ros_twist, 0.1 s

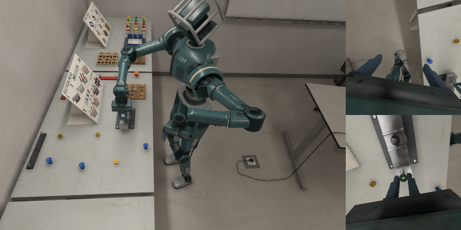R 463 46 959, 1 1 -100, -96 27 0, 21. L 262 402 1090, 0 0 -100, 77 -64 0, 110. Base. Camera 556 998 1970, -28 -63 -72, -94 33 7

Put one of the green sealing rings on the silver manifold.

right_twist: {linear: {x: 0.000, y: 0.000, z: -0.021}, angular: {x: 0.00, y: 0.00, z: 0.00}}
right_gripper: {position: 0.019}
left_twist: {linear: {x: 0.000, y: 0.000, z: 0.000}, angular: {x: 0.00, y: 0.00, z: 0.00}}
left_gripper: {position: 0.110}
cmd_vel: {linear: {x: 0.000, y: 0.000}, angular: {z: 0.00}}
